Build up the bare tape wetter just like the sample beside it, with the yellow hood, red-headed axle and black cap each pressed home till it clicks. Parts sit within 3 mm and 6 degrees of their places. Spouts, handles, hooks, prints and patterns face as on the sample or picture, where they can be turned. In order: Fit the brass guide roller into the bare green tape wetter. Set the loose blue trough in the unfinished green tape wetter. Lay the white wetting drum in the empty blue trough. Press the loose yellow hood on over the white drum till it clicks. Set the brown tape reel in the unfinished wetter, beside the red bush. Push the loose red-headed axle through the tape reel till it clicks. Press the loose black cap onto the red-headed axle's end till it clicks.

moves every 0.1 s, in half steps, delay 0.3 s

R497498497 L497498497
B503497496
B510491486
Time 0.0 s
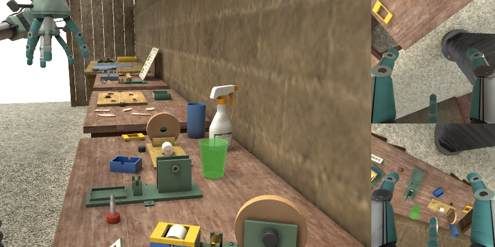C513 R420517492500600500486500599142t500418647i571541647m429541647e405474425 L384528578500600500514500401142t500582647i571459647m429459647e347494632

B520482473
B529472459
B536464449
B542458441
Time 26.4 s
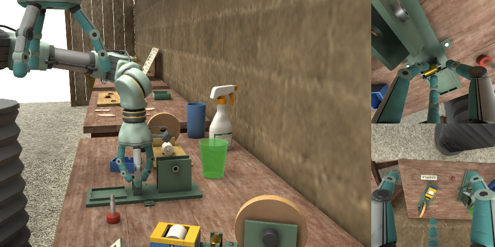C513 R449517404500600500527500596142t500418647i571541647m429541647e409474349 L471595483501600498522498403038t500539647i519491650m481491649e448529551

L472488577501402502500t500501499i505496499
L473490575501400502500t500496499
L473492573501400502500t500494500
L474494572501400502500t500494500
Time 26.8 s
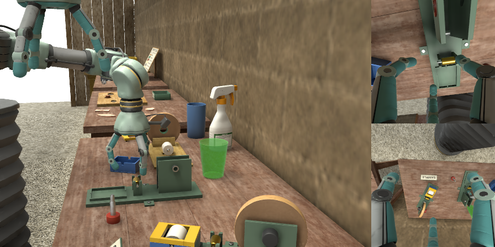C513 R449517404500600500527500596142t500418647i571541647m429541647e409474349 L466590496500600498565498424089t500560647i543476647m457476647e439528564

L474494570501400502500t500494500
L474496570503400501500
L473496573503400501500
L473498573503402501500
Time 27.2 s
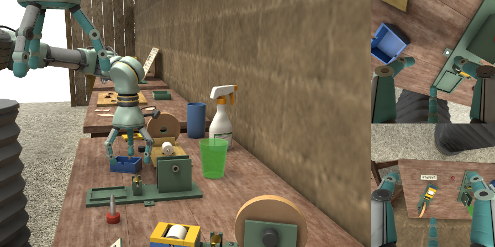C513 R449517404500600500527500596142t500418647i571541647m429541647e409474349 L462590509500600498596499472086t500553647i543475647m457475647e429527573

L474498572501408502500
L477500567501416502500
L478504560500426500500
L481508555500436500500
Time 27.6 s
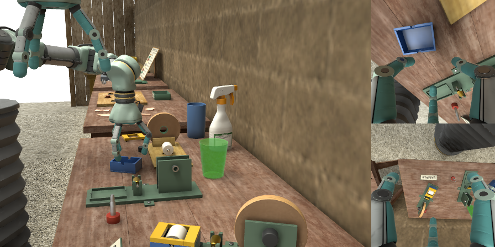C513 R449517404500600500527500596142t500418647i571541647m429541647e409474349 L459590519500600499597500522084t500550646i543475647m457475647e421525579

L481514546500452500500
L486518536500466500500
L489514521
L494508511
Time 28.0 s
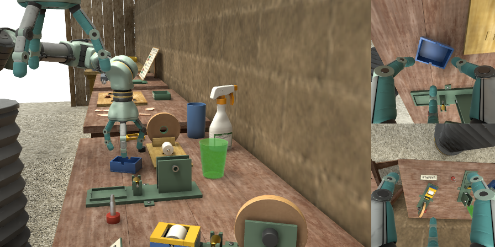C513 R449517404500600500527500596142t500418647i571541647m429541647e409474349 L455591531500600499575501566084t500550646i543475647m457475647e410520586

hold
hold
hold
L497510499502500499500
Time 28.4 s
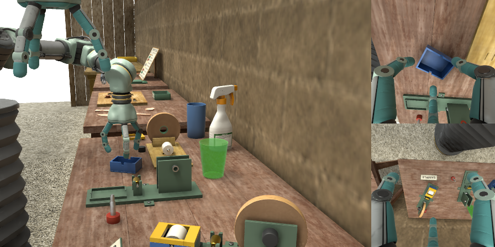C513 R449517404500600500527500596142t500418647i571541647m429541647e409474349 L454593535500600499568501574084t500550646i543475647m457475647e408519587

L497522499
L497534499
L500536500502500499500
L498534501
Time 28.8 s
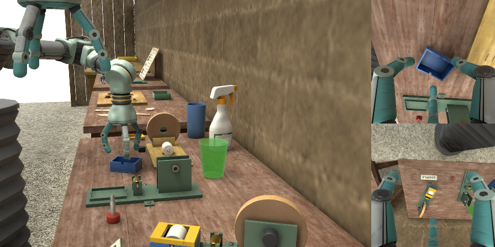C513 R449517404500600500527500596142t500418647i571541647m429541647e409474349 L454595535500600500568500574084t500550646i543475647m457475647e408519587

L498528501
L497518499
hold
hold
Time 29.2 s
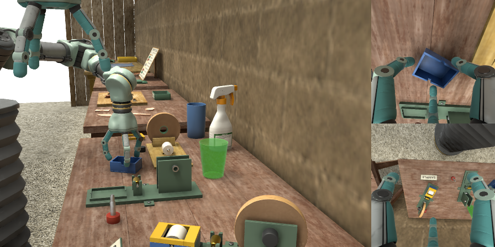C513 R449517404500600500527500596142t500418647i571541647m429541647e409474349 L454601535500600500568500574084t500550646i543475647m457475647e409521586

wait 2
Lt500495500i496502500m504502500
hold
Lt500495500i496503500m504502500
Lt500495500i496503500m505502500
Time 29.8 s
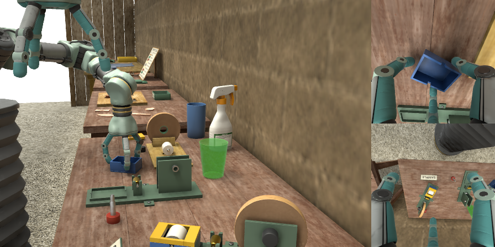C513 R449517404500600500527500596142t500418647i571541647m429541647e409474349 L454603535500600500568500574083t500549646i543475647m457476647e410522586

Lt500495500i496503500m505502500
Lt500499500i499500500m501500500
Lt500491498i487507497m512508497
Lt500481495i476514492m524515492
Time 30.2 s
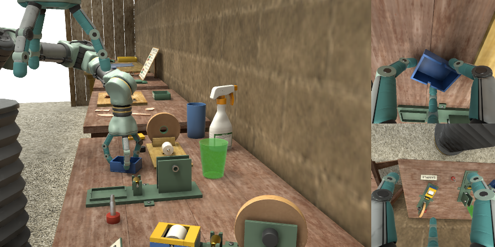C513 R449517404500600500527500596142t500418647i571541647m429541647e409474349 L454603535500600500568500574071t500543646i538478647m462478647e410522586

Lt500476493i471517489m529518488
Lt500480495i476514492m526515491
Lt500483496i480511494m522513493
Lt500486497i483509496m518511495
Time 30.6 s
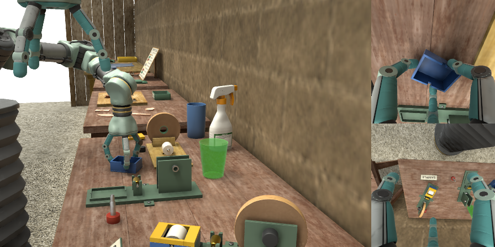C513 R449517404500600500527500596142t500418647i571541647m429541647e409474349 L454603535500600500568500574066t500541646i535480646m464479646e410522586

Lt500488498i485508497m516510496
Lt500489498i487507497m514510496
L497492497t500490498i488506497m513509497
L496472491500498500500m512509497
L495448476500496500500i489506497
L495432442502488499500
L492430409504482499500
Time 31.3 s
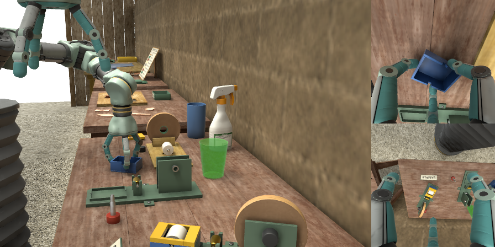C513 R449517404500600500527500596142t500418647i571541647m429541647e409474349 L454603535500600500568500574067t500542646i535480646m464479646e410522586

L490440375506474498500
L489452356506470498500t500489498m513509497e615556416
L487466346505466496500
L487476344507466495500
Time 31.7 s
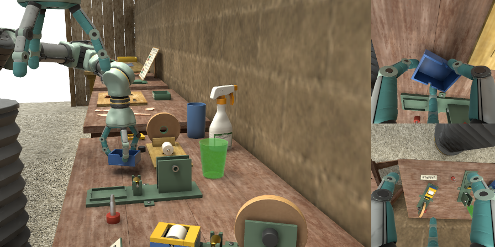C513 R449517404500600500527500596142t500418647i571541647m429541647e409474349 L453594528500600501564499577067t500542646i535480646m464479646e413523584

L488488352507468495500
L486500366505472496500e602536366
L488516387503476497500e577526389
L490530409501480497500e554520408
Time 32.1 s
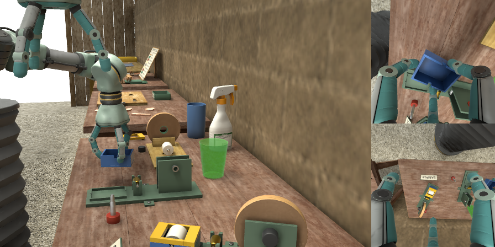C513 R449517404500600500527500596142t500418647i571541647m429541647e409474349 L452587501502600505546494588067t500542646i535480646m464479646e438535563

L493540438501486497500e534516438
L494542464e516518464
L496530484499496498500
hold
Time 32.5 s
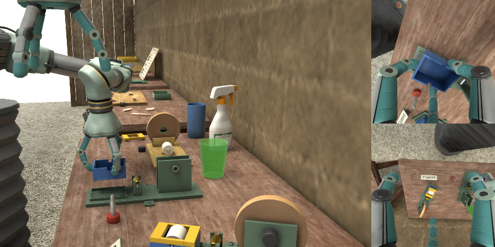C513 R449517404500600500527500596142t500418647i571541647m429541647e409474349 L450591482503600508534492594067t500542646i535480646m464479646e449538546

L497504499
hold
hold
hold
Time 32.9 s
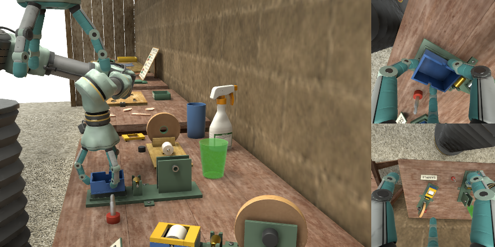C513 R449517404500600500527500596142t500418647i571541647m429541647e409474349 L450596479504600508531491595067t500542646i535480646m464479646e449540544

hold
hold
L498498501
Li490507498m512510497
hold
L498496501
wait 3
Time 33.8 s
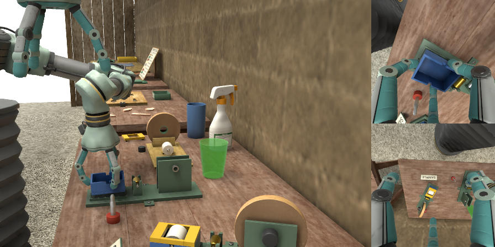C513 R449517404500600500527500596142t500418647i571541647m429541647e409474349 L450596479503600508531492595067t500542646i536480646m463479646e449540544

L497504499502500499500
L497508499
L497512499501500497500
L497508499
L496504495
L493502492e505496492
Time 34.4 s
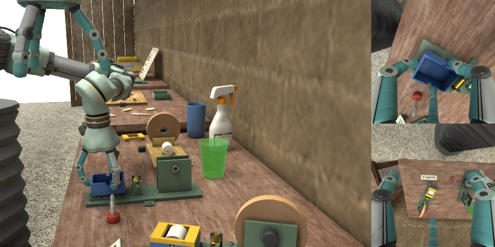C513 R449517404500600500527500596142t500418647i571541647m429541647e409474349 L450597479504600508531491595067t500542646i536480646m463479646e449541544

L493502494494502502500e501494502
L497504499491500504500e493494516
L500506504488500507500
L500506504489500504500
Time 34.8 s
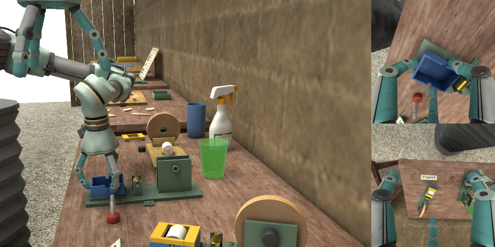C513 R449517404500600500527500596142t500418647i571541647m429541647e409474349 L450598478504600508531491595067t500542646i535480646m463480646e449541544

L500504504493500503500
hold
L498498501498500501500
L497498499
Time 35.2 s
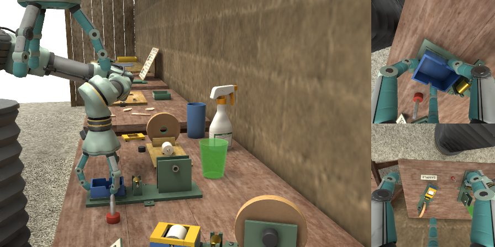C513 R449517404500600500527500596142t500418647i571541647m429541647e409474349 L450600479501600502532498595067t500542646i535481646m463480646e446541548

hold
hold
Lt500494499i495504499m506505499
L497496499t500501500i500500501m501500500
L497494499t500502500i501499500m499499500
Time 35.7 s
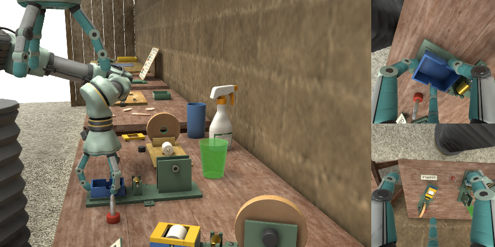C513 R449517404500600500527500596142t500418647i571541647m429541647e409474349 L450600479501600501532499595067t500542646i535481646m463480646e446542549

Lt500502500i502499500m498499500
L497492499t500503500i503498500m497499500
L498488501t500505500i506496500m495497500
L501468508500502500500t500504500
L508448520500506500500
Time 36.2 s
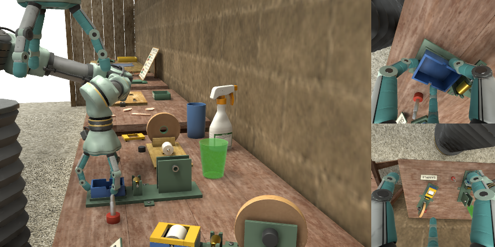C513 R449517404500600500527500596142t500418647i571541647m429541647e409474349 L450600479501600501532499595071t500545646i537480647m462479647e446541549

L521438554500516500500m499499500
L535440585500526500500
L548454617501534502500
L557468635501542502500
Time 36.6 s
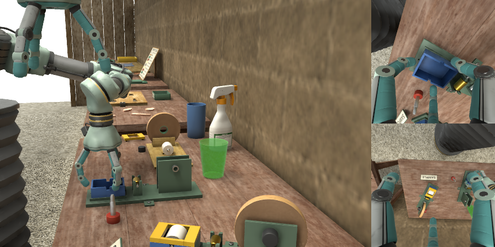C513 R449517404500600500527500596142t500418647i571541647m429541647e409474349 L451596480501600501533499595082t500549646i542476647m457476647e446539550

L560480644500546500500
L561488646500550500500
L561492646500552500500
L561492646500552500500
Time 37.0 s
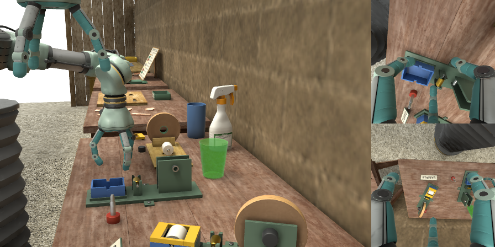C513 R449517404500600500527500596142t500418647i571541647m429541647e409474349 L458588497500600501548499587082t500549646i543476647m457476647e438529564

L561492646502552499500
L561492646502552499500
L560492644502552499500
L558494643500550500500
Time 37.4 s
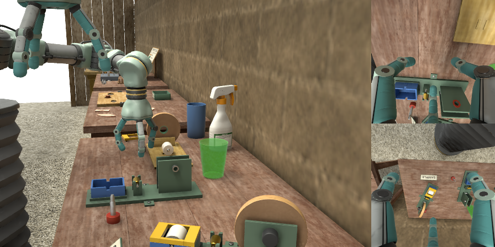C513 R449517404500600500527500596142t500418647i571541647m429541647e409474349 L470587525500600500574500567082t500549646i543476647m457476647e423521578

L555496635500544500500
L550498622500540500500
L544502607501534497500
L537508589501528497500
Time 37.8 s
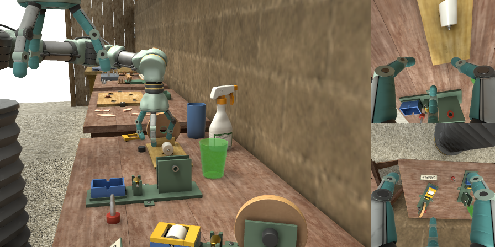C513 R449517404500600500527500596142t500418647i571541647m429541647e409474349 L479586546500600500588500547082t500549646i543476647m457476647e419519581

L527516569502520499500
L519520548502512499500
L509516529
hold
